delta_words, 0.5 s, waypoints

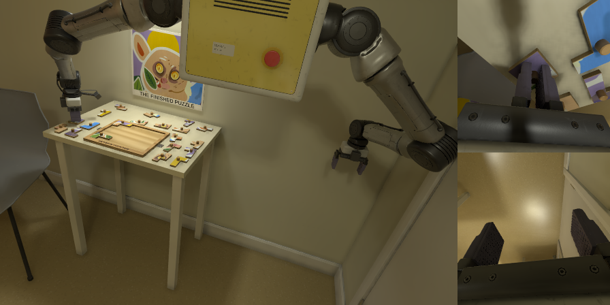R 566 533 947, 0 100 0, 98 0 -21, 94. L -608 558 1134, 0 100 0, 48 0 -88, 10. Base. Camera 1340, 7 49 87, 99 -14 0

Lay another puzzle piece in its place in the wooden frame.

R right 0 L right 32 up 41 near 14 ccw 17 close 10 B500500500
